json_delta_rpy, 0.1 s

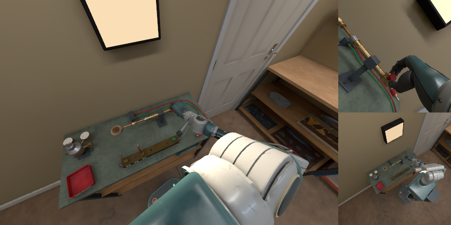R 446 -322 163, 60 -17 -78, 80 17 57, 17, tips 15 29 124, 24 60 125, 7 61 126, -10 43 56, -22 42 51. Base. Head -35 55. Camera 109 -48 750, 47 -33 -82, -57 -82 0

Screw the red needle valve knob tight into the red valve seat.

{"arm": {"position": {"x": -0.1, "y": 0.4, "z": -0.3}, "rotation": {"roll": 0.9, "pitch": -0.1, "yaw": -1.0}, "grip": 0.02, "thumb": {"thumb_x": 0.1, "thumb_y": 1.2, "thumb_z": -0.6}, "index": {"index_x": -0.1, "index_y": -1.1, "index_z": 0.3}, "middle": {"middle_x": -0.7, "middle_y": -1.9, "middle_z": -0.6}}}
